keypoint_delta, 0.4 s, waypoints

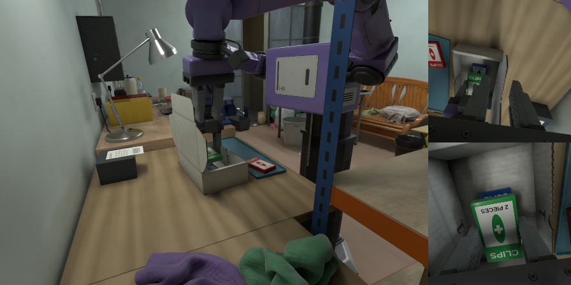R -34 267 660, 0 100 0, 90 0 44, 53. L -20 108 496, -9 98 19, -90 0 -44, 30. Base. Camera 340, -2 33 94, 100 6 0

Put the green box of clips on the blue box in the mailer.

R501542501503501501495501497 L500500500
